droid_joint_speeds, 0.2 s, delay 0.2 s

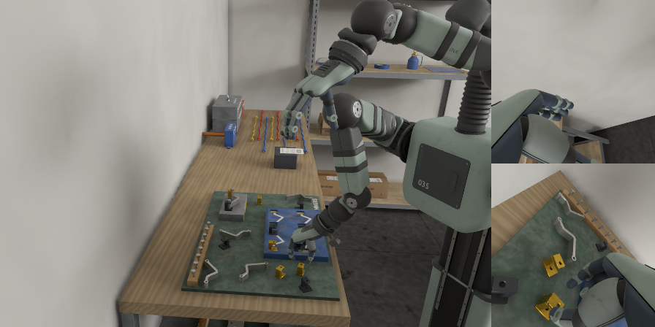R joints 119 -11 25 131 54 21 80, 387 -191 926, 0 0 -100, 72 -69 0, 18, tips 13 18 105, 13 60 105, 6 37 62, -8 34 56. L joints 157 -9 28 54 42 -60 -16, 567 60 1415, 0 0 -100, -100 0 0, 81, tips 13 10 103, 18 -89 104, 3 -89 105, -11 -90 102. Torso joints 826. Base. Camera 951 605 1613, -40 -84 -38, -90 43 2

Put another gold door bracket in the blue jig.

[0.00, -0.01, 0.00, 0.01, 0.00, 0.00, 0.01, 0.78, 0.000, 0.000, 0.000, 0.000, 0.000, 0.000, 0.000, 0.000, 0.000, 0.000, 0.000, 0.000, -0.01, -0.01, 0.00, -0.01, 0.00, -0.01, 0.00, 0.00, 0.000, 0.000, 0.000, 0.000, 0.000, 0.000, 0.000, 0.000, 0.000, 0.000, 0.000, 0.000, 0.000, 0.000, 0.000, 0.00]
